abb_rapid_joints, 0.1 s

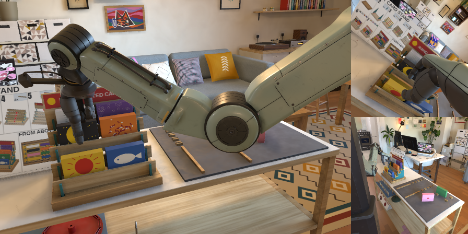R joints 6 45 76 -32 -99 47, 773 -172 187, 0 -1 -100, 43 -91 1, 24, tips 19 26 148, 20 86 150, 8 52 90, -13 48 80. Torso joints 594. Base. Camera 463 467 469, 8 -93 -35, -100 -7 -4
MoveAbsJ [6.2,45.4,76.2,-31.7,-98.7,47.2], vmax, fine, tool0;
g_MoveTo 24.2;
Set_thumb [19.4,26.0,148.3];
Set_index [19.8,86.4,149.9];
Set_middle [7.5,52.2,89.5];
Set_ring [-13.4,48.1,79.7];
Set_torso [593.6];
Set_base [0.0,0.0,0.0];

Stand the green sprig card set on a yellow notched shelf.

MoveAbsJ [6.2,48.4,78.4,-32.5,-103.4,44.6], vmax, fine, tool0;
g_MoveTo 38.8;
Set_thumb [19.4,15.0,148.3];
Set_index [19.8,97.4,149.9];
Set_middle [7.4,52.2,89.6];
Set_ring [-13.4,48.0,79.1];
Set_base [-0.2,0.0,0.0];
